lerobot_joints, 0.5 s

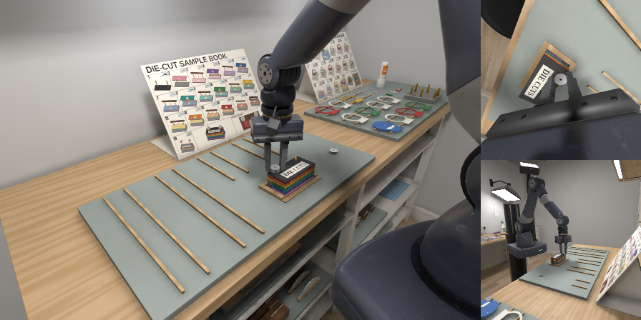R joints -16 37 99 0 44 -147, 450 114 78, 0 0 -100, 28 96 0, 24. Torso joints 499. Base. Camera -64 402 428, 81 -31 -50, -37 -93 -2
{"j1.pos": -16.4, "j2.pos": 36.6, "j3.pos": 99.3, "j4.pos": -0.2, "j5.pos": 44.2, "j6.pos": -147.3, "grip.pos": 22, "t1.pos": 498.6, "forward.pos": 0.0, "left.pos": 0.0, "turn_left.pos": 0.0}

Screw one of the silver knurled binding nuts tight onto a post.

{"j1.pos": -16.4, "j2.pos": 36.6, "j3.pos": 99.5, "j4.pos": -0.4, "j5.pos": 43.8, "j6.pos": -88.9, "grip.pos": 15, "t1.pos": 498.6, "forward.pos": -0.1, "left.pos": 0.0, "turn_left.pos": 0.0}
